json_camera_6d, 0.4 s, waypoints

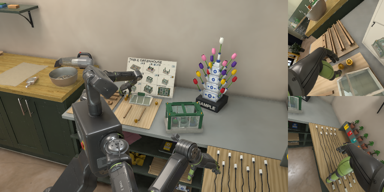R 241 325 1006, 1 85 53, 89 -24 38, 96, tips 15 -12 123, 21 106 124, 4 106 125, -13 107 122, -28 104 102. L -146 -4 1920, 1 85 52, 98 9 -17, 32, tips 15 -23 124, 24 -70 125, 7 -71 125, -10 -40 66, -21 -39 59. Base. Camera 1065, -1 -85 -53
{"right": {"position": [0.241, 0.325, 1.006], "rotation": [-0.449, -0.467, 0.762, 0.894, -0.244, 0.377], "gripper": 0.096, "thumb": [0.015, -0.012, 0.123], "index": [0.021, 0.106, 0.124], "middle": [0.004, 0.106, 0.125], "ring": [-0.013, 0.107, 0.122], "little": [-0.028, 0.104, 0.102]}, "left": {"position": [-0.146, -0.004, 1.920], "rotation": [0.196, -0.517, 0.833, 0.981, 0.092, -0.173], "gripper": 0.032, "thumb": [0.015, -0.023, 0.124], "index": [0.024, -0.070, 0.125], "middle": [0.007, -0.071, 0.125], "ring": [-0.010, -0.040, 0.066], "little": [-0.021, -0.039, 0.059]}, "base": [0.000, 0.000, 0.000]}

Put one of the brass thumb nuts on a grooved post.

{"right": {"position": [0.241, 0.325, 1.006], "rotation": [-0.449, -0.467, 0.762, 0.893, -0.245, 0.377], "gripper": 0.096, "thumb": [0.015, -0.012, 0.123], "index": [0.021, 0.106, 0.124], "middle": [0.004, 0.106, 0.125], "ring": [-0.013, 0.107, 0.122], "little": [-0.028, 0.104, 0.102]}, "left": {"position": [-0.147, 0.019, 1.935], "rotation": [0.204, -0.520, 0.830, 0.979, 0.091, -0.183], "gripper": 0.032, "thumb": [0.015, -0.023, 0.124], "index": [0.024, -0.070, 0.125], "middle": [0.007, -0.071, 0.125], "ring": [-0.010, -0.040, 0.066], "little": [-0.021, -0.039, 0.059]}, "base": [0.000, 0.000, 0.000]}
